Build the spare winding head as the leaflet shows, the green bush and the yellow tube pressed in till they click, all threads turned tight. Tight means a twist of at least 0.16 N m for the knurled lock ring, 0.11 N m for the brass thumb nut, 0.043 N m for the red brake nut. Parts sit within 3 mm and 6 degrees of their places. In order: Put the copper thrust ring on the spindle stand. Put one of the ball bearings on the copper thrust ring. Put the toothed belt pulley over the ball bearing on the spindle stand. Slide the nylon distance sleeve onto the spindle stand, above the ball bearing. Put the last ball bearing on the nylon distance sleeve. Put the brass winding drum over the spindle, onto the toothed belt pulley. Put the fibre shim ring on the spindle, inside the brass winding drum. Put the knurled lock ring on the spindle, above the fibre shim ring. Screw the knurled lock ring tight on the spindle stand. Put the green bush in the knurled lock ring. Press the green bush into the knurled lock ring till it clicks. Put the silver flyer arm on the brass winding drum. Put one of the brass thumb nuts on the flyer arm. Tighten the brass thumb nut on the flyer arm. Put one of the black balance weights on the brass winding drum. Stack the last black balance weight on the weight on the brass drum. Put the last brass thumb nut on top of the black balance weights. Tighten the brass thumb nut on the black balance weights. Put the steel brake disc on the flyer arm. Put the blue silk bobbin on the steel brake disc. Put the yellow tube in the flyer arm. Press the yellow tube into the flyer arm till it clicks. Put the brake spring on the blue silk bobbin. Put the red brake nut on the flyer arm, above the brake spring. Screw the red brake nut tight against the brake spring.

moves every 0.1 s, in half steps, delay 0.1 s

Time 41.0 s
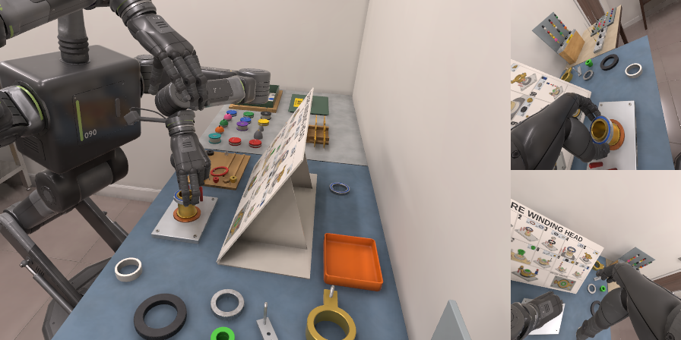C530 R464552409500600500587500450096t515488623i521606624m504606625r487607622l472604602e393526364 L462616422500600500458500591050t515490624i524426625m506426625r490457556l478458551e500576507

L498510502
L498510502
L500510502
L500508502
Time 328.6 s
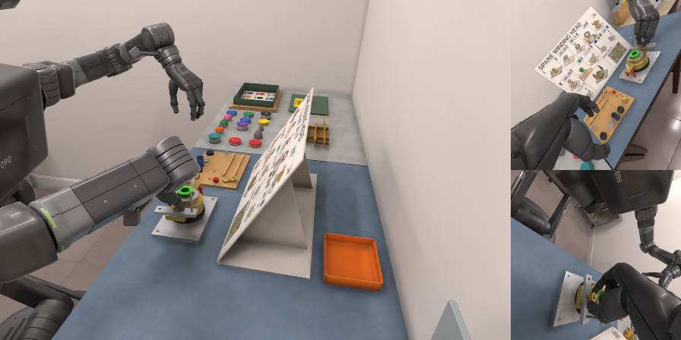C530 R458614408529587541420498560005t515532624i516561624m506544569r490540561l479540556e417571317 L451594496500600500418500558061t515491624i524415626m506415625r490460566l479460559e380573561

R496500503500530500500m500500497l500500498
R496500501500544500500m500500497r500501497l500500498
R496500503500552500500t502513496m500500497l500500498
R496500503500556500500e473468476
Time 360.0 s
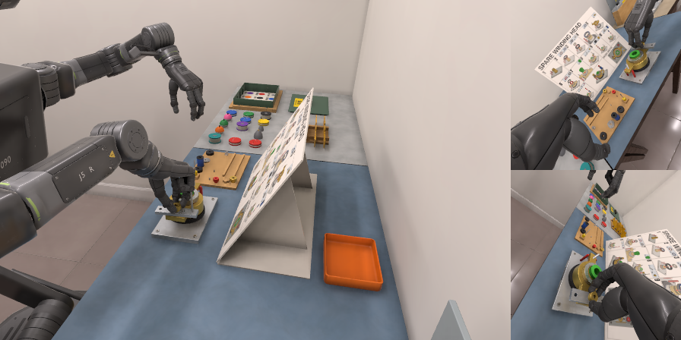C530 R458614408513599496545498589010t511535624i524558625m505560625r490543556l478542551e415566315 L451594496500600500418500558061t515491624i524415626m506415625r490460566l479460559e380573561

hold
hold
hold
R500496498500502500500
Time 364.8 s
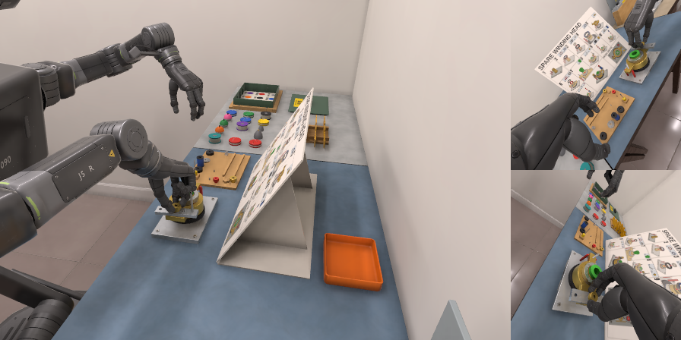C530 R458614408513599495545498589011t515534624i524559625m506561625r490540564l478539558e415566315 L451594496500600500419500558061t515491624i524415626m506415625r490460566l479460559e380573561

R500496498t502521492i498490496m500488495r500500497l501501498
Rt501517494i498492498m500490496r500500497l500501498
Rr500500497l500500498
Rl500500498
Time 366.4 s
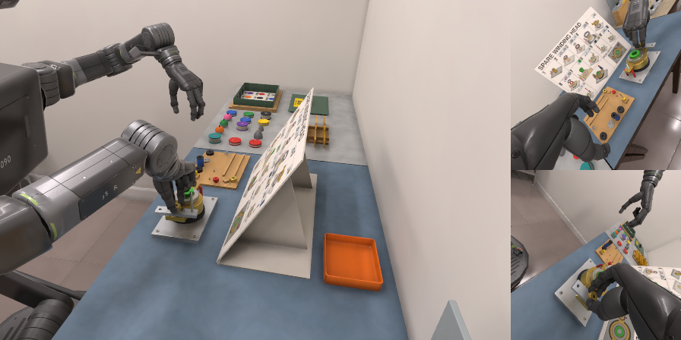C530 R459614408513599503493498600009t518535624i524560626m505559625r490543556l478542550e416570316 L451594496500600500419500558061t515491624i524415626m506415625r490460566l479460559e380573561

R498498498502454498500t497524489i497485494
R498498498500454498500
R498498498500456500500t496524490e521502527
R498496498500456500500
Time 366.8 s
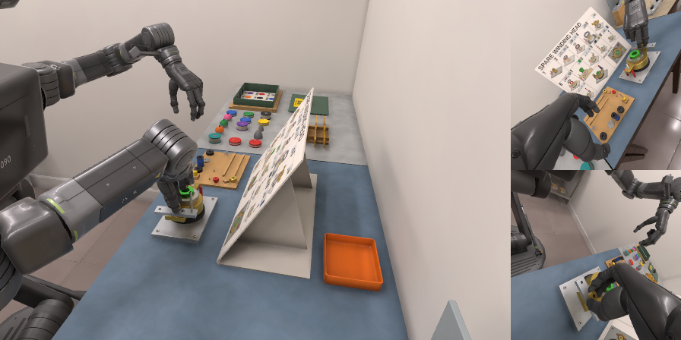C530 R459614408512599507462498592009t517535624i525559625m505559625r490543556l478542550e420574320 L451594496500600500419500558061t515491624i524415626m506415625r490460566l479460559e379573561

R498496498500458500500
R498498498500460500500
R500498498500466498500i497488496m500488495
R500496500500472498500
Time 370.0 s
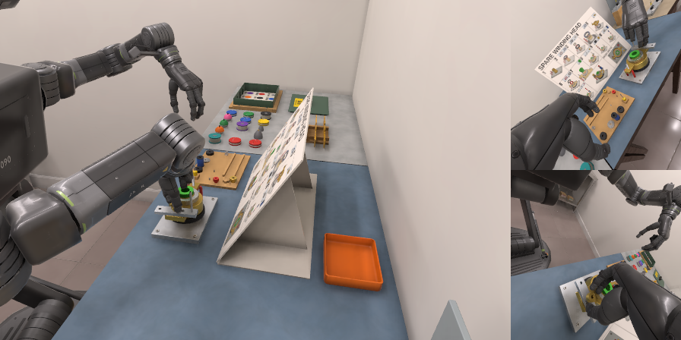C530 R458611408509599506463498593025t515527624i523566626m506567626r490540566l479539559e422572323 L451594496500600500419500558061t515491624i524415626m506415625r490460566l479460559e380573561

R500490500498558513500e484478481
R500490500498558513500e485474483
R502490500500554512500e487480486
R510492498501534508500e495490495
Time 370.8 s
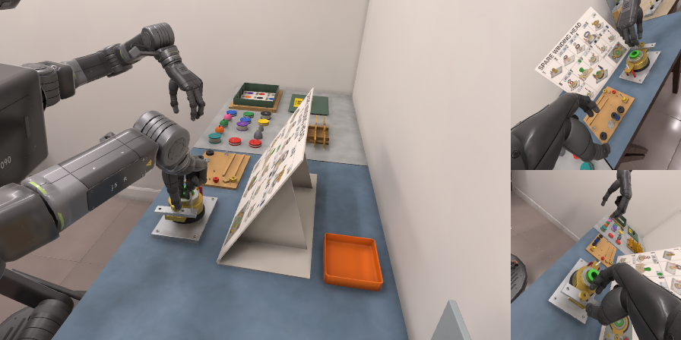C530 R463609408500600502514498599025t515527624i523566626m506567626r490540566l479539559e418567319 L451594496500600500418500558061t515491624i524415626m506415625r490460566l479460559e380573561

R518498497
R516496497
R512498498
R506498497
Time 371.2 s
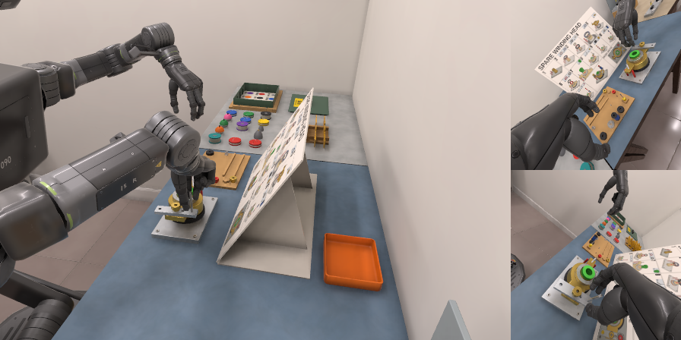C530 R467609407500600502514498599025t515527624i523566626m506567626r490540566l479539559e420568320 L451594496500600500419500558061t515491624i524415626m506415625r490460566l479460559e380573561

hold
hold
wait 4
R497498496t500505500i500494500m500494500
R497498494
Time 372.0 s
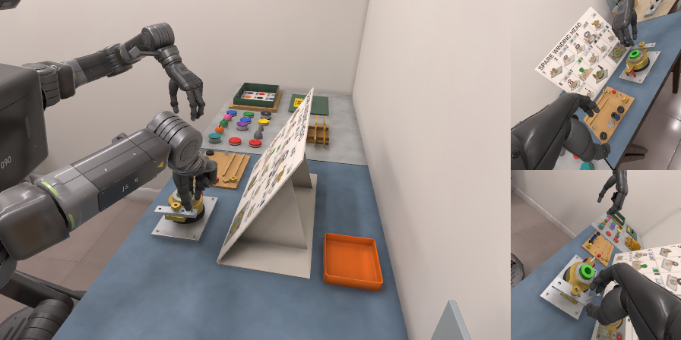C530 R467609407500600502514498599025t515527624i523566626m506567626r490540566l479539559e420568321 L451594496500600500418500558061t515491624i524415626m506415625r490460566l479460559e380573561

Rt500505500
Rt500503499i500497499m500497499
Rt501510497i499495498m500495497r500500498l500500498
R498498498t500501500i501500500m500500499r499500500l500500501
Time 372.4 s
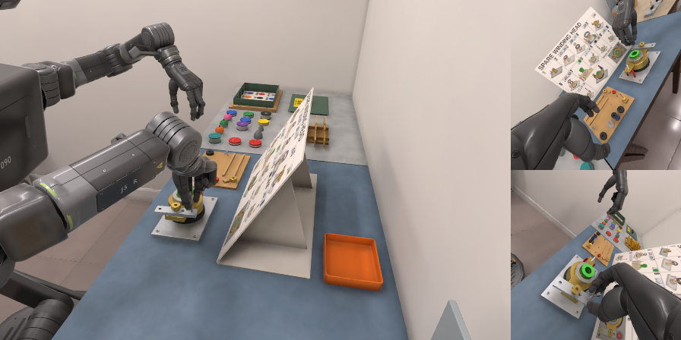C530 R467609407500600502514498599013t515533624i523560625m506560626r490540566l479539559e420568320 L451594496500600500418500558061t515491624i524415626m506415625r490460566l479460559e380573561

Ri500502501m500502501r500500501l500500501
Rt499499502i501498501m500498502
Rt500503501i500495500
Rt500505500i500494500m500495500
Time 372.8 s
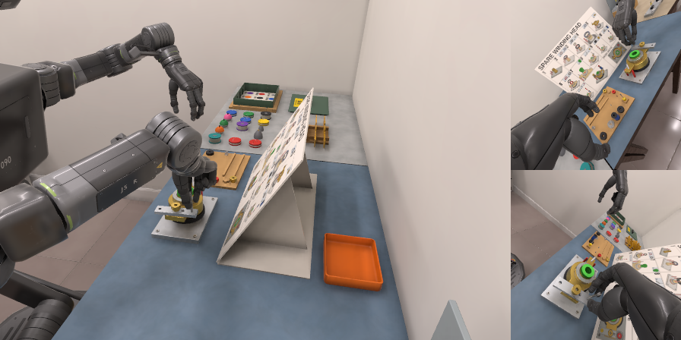C530 R467609407500600502514498599010t515535624i524559626m506559625r490540566l478539560e419568320 L451594496500600500419500558061t515491624i524415626m506415625r490460566l479460559e380573561

Rt500506500i500494500m500494500
Rt500505500m500494500
Rt500503499i499497499m500498499
Rt500505498i499497499m500498498r500500498l500500498
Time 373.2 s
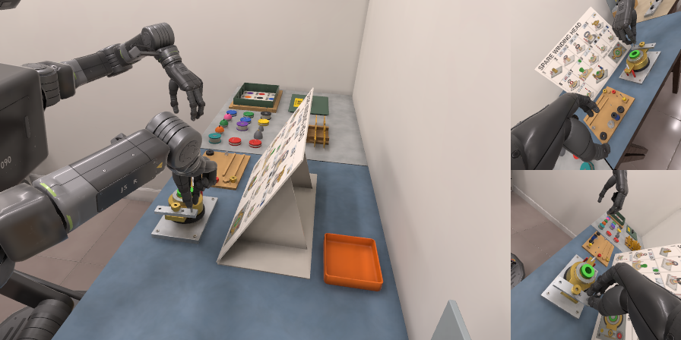C530 R467609407500600502514498599000t515540625i524552626m506552626r490540566l478539560e419568320 L451594496500600500419500558061t515491624i524415626m506415625r490460566l479460559e380573561

Rr500500497l501500497
Rt500504499i500497499m500498499
Rr500500497l501501498
Rl500501498
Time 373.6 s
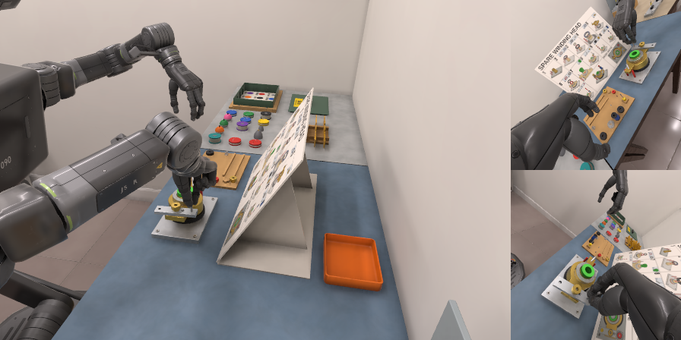C530 R467609406500600502514498599000t515542624i524549625m506551624r490540563l479539557e419568320 L451594496500600500419500558061t515491624i524415626m506415625r490460566l479460559e380573561

Rr500501498
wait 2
Rt500502499i500501500m500501500
Rt500496500i500507501m500505501r500500502l500500502
Rt500490500i501512501m500510501l500500503
Rt500489501i501513501m500511501r499500503
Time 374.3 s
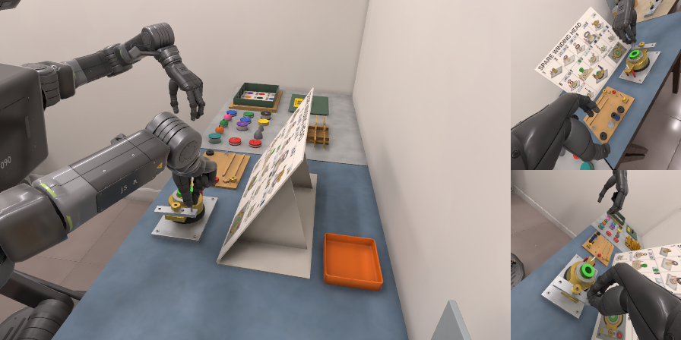C530 R467609406500600502514498599000t515542624i524550625m506552624r490541562l479540556e419568320 L451594496500600500419500558061t515491624i524415626m506415625r490460566l479460559e380573561

Ri500509500m500508500l500500502
R498498498r500500502
Rt500499500m500501500l500499501
Rr500499501
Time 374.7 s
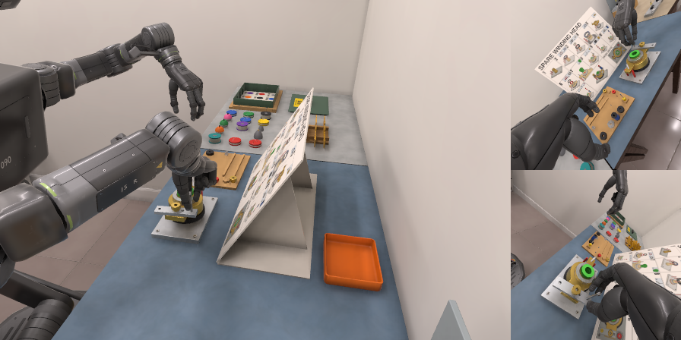C530 R467609407500600502514498599017t515531625i524563625m506563625r490541565l478540559e420568320 L451594496500600500418500558061t515491624i524415626m506415625r490460566l479460559e380573561

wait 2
R504498497
R508498497
R509498496
R508498497
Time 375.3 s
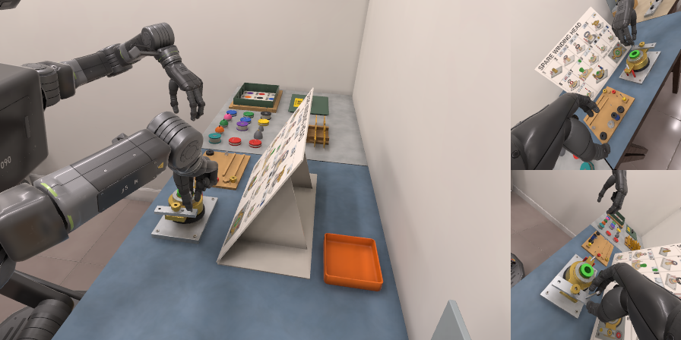C530 R468609406500600502514498599017t515531625i524563625m506563625r490540566l478539559e420568321 L451594496500600500418500558061t515491624i524415626m506415625r490460566l479460559e380573561

R504498497
R499498496
hold
R497498494
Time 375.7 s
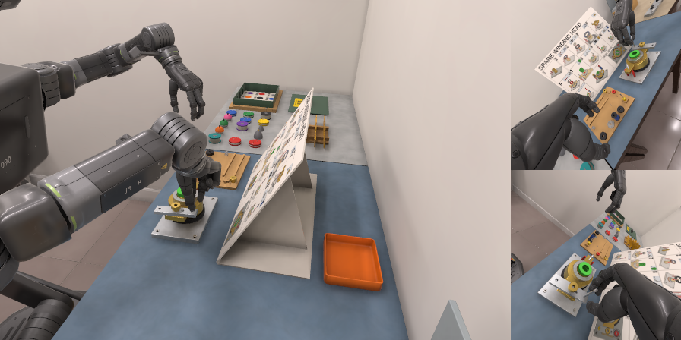C530 R469609406500600502514498599017t515531625i524563625m506563625r490540566l478539559e420568321 L451594496500600500419500558061t515491624i524415626m506415625r490460566l479460559e380573561

hold
R497498494
hold
Ri500499500
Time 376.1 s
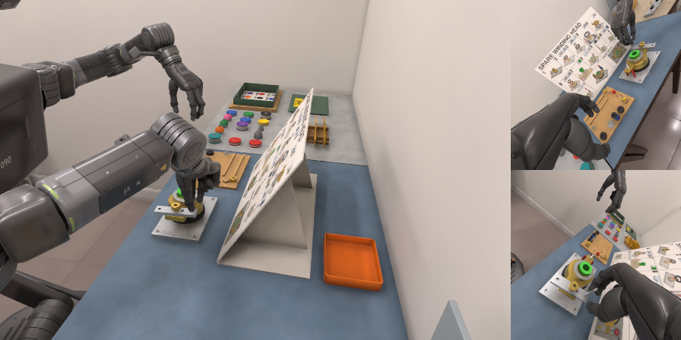C530 R469609405500600502514498599017t515531625i524563625m506563625r490540566l478539559e420568320 L451594496500600500419500558061t515491624i524415626m506415625r490460566l479460559e380573561

hold
hold
hold
R499498496
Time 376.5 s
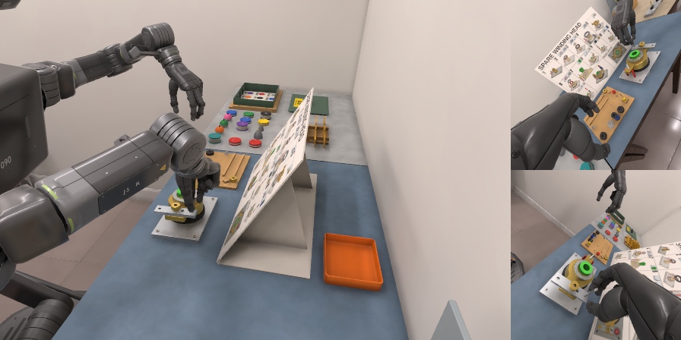C530 R469609405500600502514498599017t515531625i524563625m506563625r490540566l478539559e420569320 L451594496500600500418500558061t515491624i524415626m506415625r490460566l479460559e380573561

hold
R497498494
R497498496
hold
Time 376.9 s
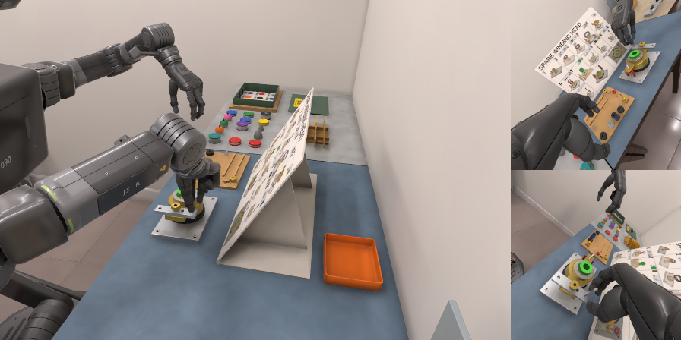C530 R469609405500600502514498599017t515531625i524563625m506563625r490540566l478539559e419569320 L451594496500600500419500558061t515491624i524415626m506415625r490460566l479460559e380573561

hold
R494498503t500496500i500504500m500503500
R491498508
R488498510500498498500
R483498509500494498500
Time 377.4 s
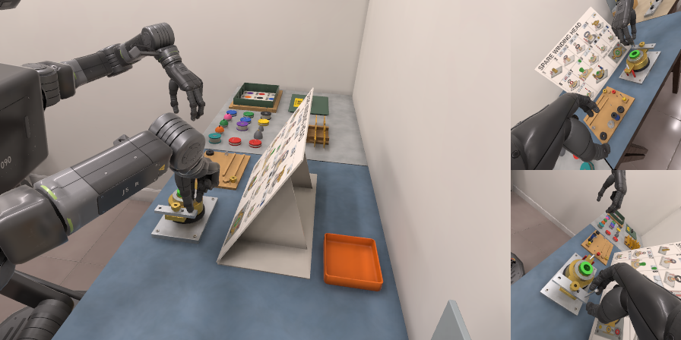C530 R468609405500600502514498599022t515528625i524566625m506565625r490540566l478539559e420569320 L451594496500600500419500558061t515491624i524415626m506415625r490460566l479460559e380573561

R477498508500490498500i500499500e498492498
R474498505499486496500i500499500
R472496503501484496500
R472498503501480496500
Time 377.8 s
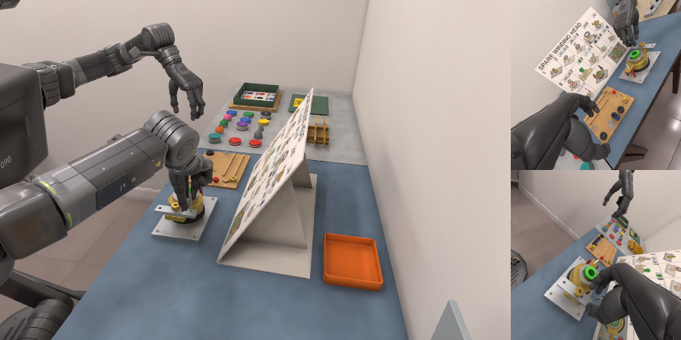C530 R465609407502600501507498600024t515527625i524566625m506566625r490540566l478539559e419567320 L451594496500600500419500558061t515491624i524415626m506415625r490460566l479460559e380573561

R478498502501466496500
R486500499501450494500
R491500498501440494500
R491500498501438494500
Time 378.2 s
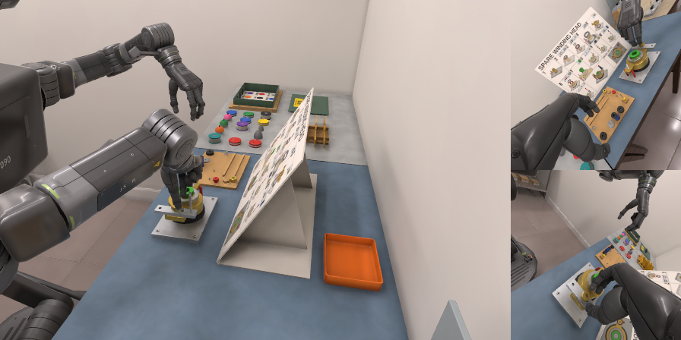C530 R461609408505600503484498599024t515527625i524566625m506566625r490540566l478539559e420570321 L451594496500600500418500558061t515491624i524415626m506415625r490460566l479460559e380573561

R492498499503438493500e522506532
R492500499503440495500e523504536
R491500498503442495500e521504535
R491500498503446495500e518506533
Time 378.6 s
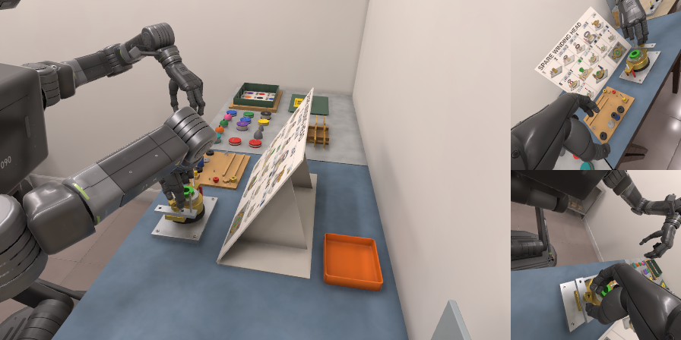C530 R459610408507600507443498582024t515527625i524566625m506566625r490540566l478539559e425572328 L451594496500600500419500558061t515491624i524415626m506415625r490460566l479460559e380573561

R493498497503454495500e515504528
R496498499504466497500
R498498498502482500500
R497498496
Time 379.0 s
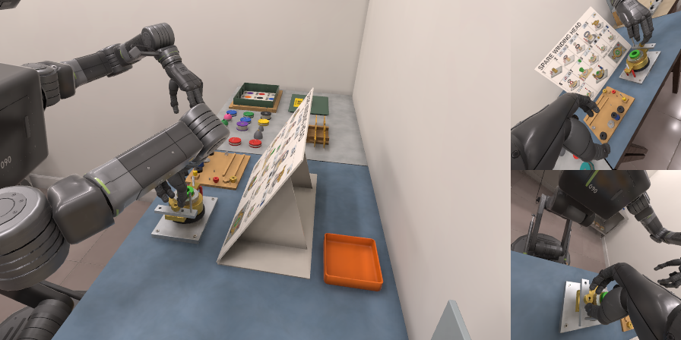C530 R458610408506599512419498559024t515527625i524566625m506566625r490540566l478539559e428573333 L451594496500600500419500558061t515491624i524415626m506415625r490460566l479460559e380573561

R497498496500498500500
hold
hold
hold
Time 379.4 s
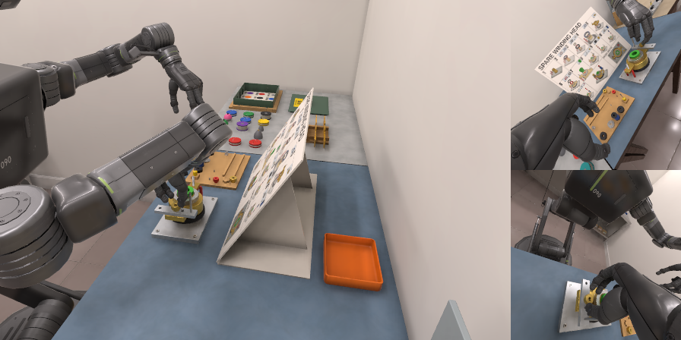C530 R458610408506599513417498556024t515527625i524566625m506566625r490540566l478539559e429573334 L451594496500600500419500558061t515491624i524415626m506415625r490460566l479460559e380573561

hold
R498498498
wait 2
R498500500t500503499i500499500m500499500
R498504500t500507498i499497499m500497499r500500498l501500498
R498508500t500502500i500499500m500499500r500500501l501500500
R498510500t500504499i500498499m500499499r500500499l501500499
R498510498i500499500m500499500r500500497l500501498
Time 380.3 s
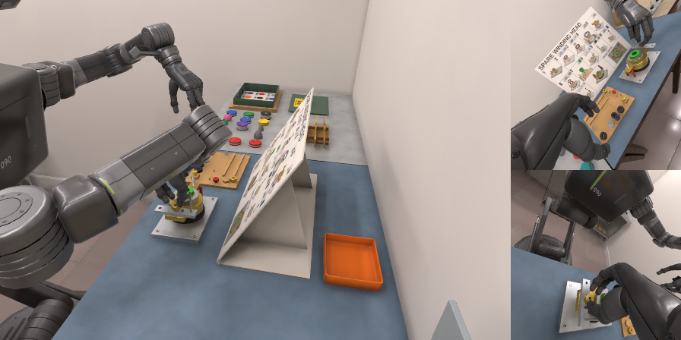C530 R458611408506599512418498557017t515532623i523564625m506564625r490540565l479539558e429574334 L451594496500600500419500558061t515491624i524415626m506415625r490460566l479460559e380573561

R498510498t500498501i500500501m500500501r500500501l500500501
R498508498t500496501i500501501r500500502
R498508498t500496501
hold
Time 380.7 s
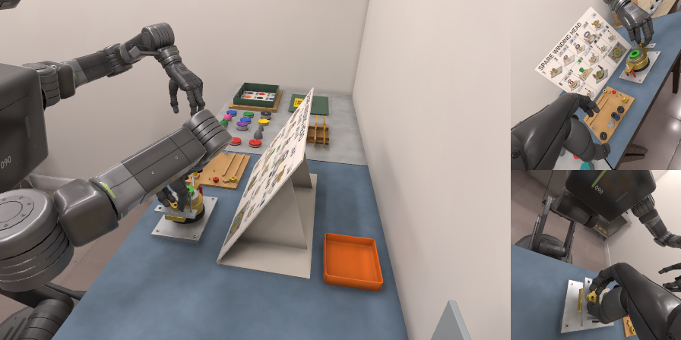C530 R458613408506599512418498557020t515530624i524564626m506564625r490540565l479539559e429575334 L451594496500600500419500558061t515491624i524415626m506415625r490460566l479460559e380573561

hold
Rt500501500
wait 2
Rt500505500i500495500m500494500
R500498498500502500500
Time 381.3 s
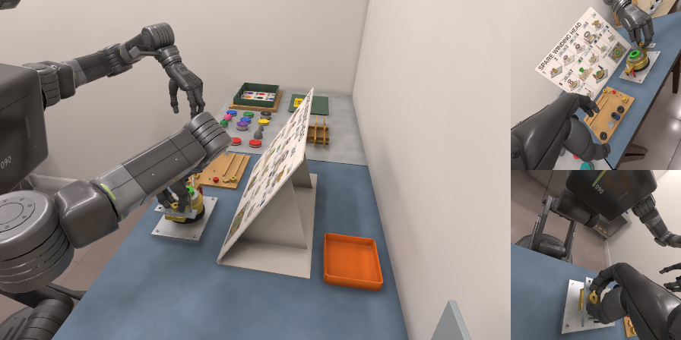C530 R458614408506599512418498557020t515529624i524564626m506564626r490540566l479539560e429575334 L451594496500600500418500558061t515491624i524415626m506415625r490460566l479460559e380573561

Rt501500500i500494500m500494500
R498498498500504500500t500499500i500494500m500499500
R498498498500512498500t500505498i500498499m500497498
R498498498500524498500t501512497i499498498m500496497r500500498l500500498
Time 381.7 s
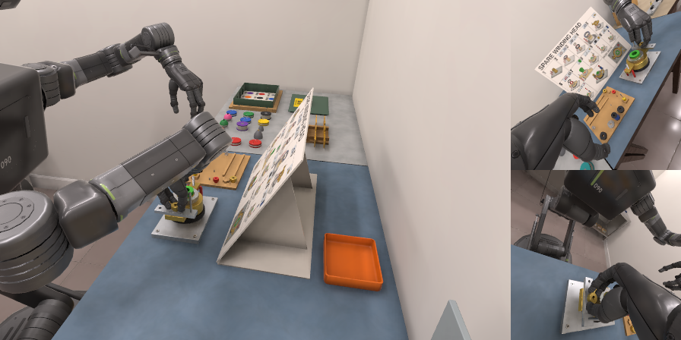C530 R458613409506599512419498559014t515530625i524558626m506559626r490540566l479539560e429575334 L451594496500600500419500558061t515491624i524415626m506415625r490460566l479460559e380573561

R500498498500534500500t501513497i499498498m500496498r500500497l501500497e485494472
R498498498502540500500t501511498i499496499r500500497
R496496499502542500500t501509498r500500497l501501497
R496498499500542500500m499495498r500500497
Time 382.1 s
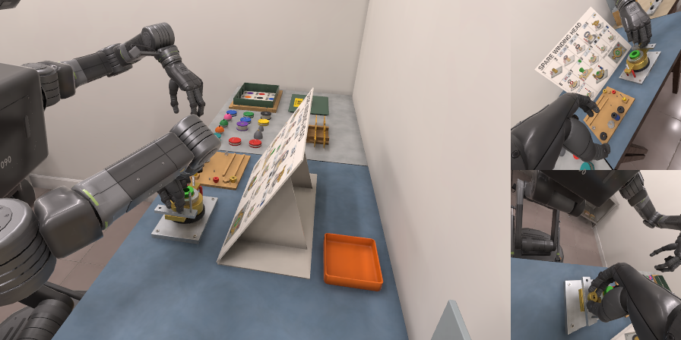C530 R458614408509599510436498577012t514533625i524559625m507559625r490540563l479539557e426574329 L451594496500600500419500558061t515491624i524415626m506415625r490460566l479460559e380573561

R498498498500538500500t502509497r500500497l500500498
R498498498500532500500t502507498i499497499m500496499l500500499
R498498498502520500500t501502500i500499500m501499500r500500501
Rt500499500i500501500m501500500l500500501
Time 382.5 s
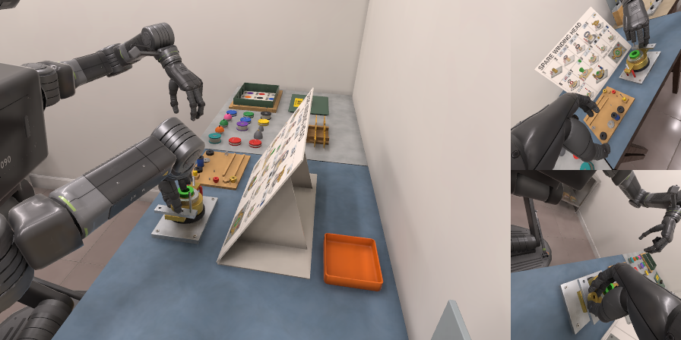C530 R458614408511599507457498590012t514532624i524559626m506559626r490540560l479540554e422574323 L451594496500600500418500558061t515491624i524415626m506415625r490460566l479460559e380573562

R500498498500502500500t500499500i500501500m500501500
Rt500498500i500502500m500502500
Rt500498500i500503500m500503500
R498498498t501496500i500506500m500505500r500500501l501500501
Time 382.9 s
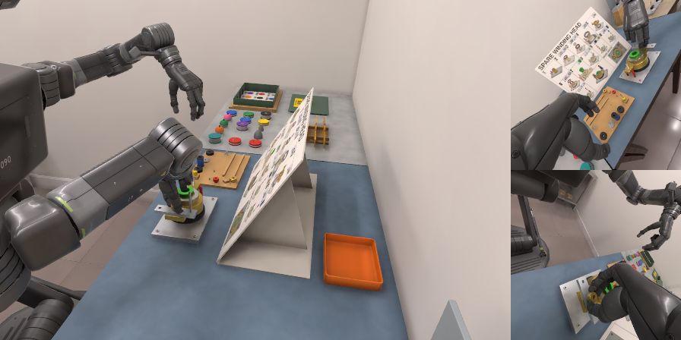C530 R458614408511599507459498591017t513530625i524561626m507561626r490540562l478540555e421574322 L451594496500600500418500558061t515491624i524415626m506415625r490460566l479460559e380573561

Rt501498500i500504500r500500502l500500502
Rr500500502
Rt501500500r500500502l500500502
R498498498500494500500r500500502
R498498498500484500500m500500499r500500502l500500502e508496511
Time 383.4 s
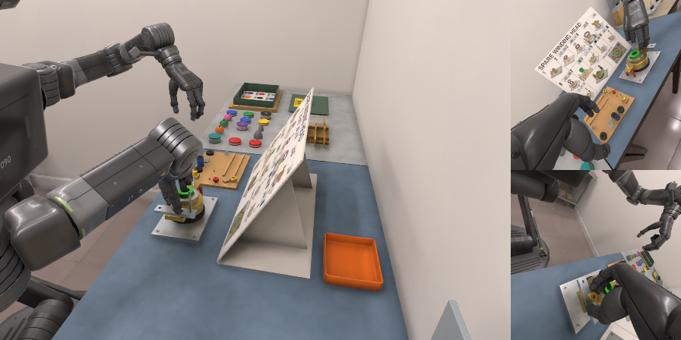C530 R458614408511599507459498591023t514528625i524566626m507566626r490540564l478540557e421574322 L451594496500600500419500558061t515491624i524415626m506415625r490460566l479460559e380573561

R500498498500470500500
R500498498500460500500
R500498498500456500500
R498498498500454500500
